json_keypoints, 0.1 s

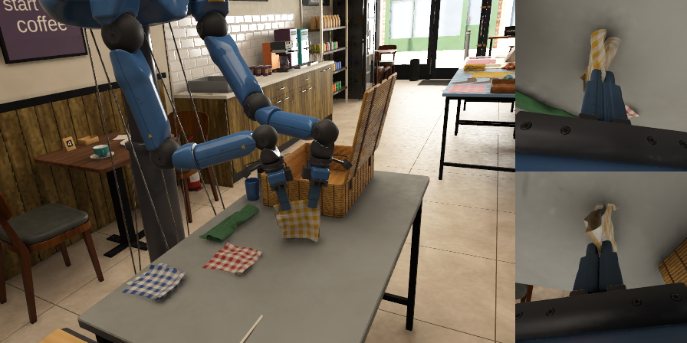R 490 -72 932, 19 9 -98, -51 86 -2, 6. L 561 -29 932, -16 -12 -98, 51 -86 2, 3. Base. Camera 996 -1052 1451, -49 80 -34, 87 49 -7
{"right": {"points": [466.9, -83.1, 1048.8, 496.5, -83.1, 931.8, 483.4, -60.7, 931.3]}, "left": {"points": [580.5, -15.0, 1050.1, 566.8, -38.8, 932.7, 554.9, -18.9, 932.3]}, "base": [0.0, 0.0, 0.000]}

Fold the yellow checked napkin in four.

{"right": {"points": [472.3, -85.9, 1056.1, 504.8, -85.7, 939.9, 490.1, -66.1, 938.4]}, "left": {"points": [576.8, -6.1, 1058.6, 569.8, -35.8, 941.9, 554.6, -15.4, 940.4]}}
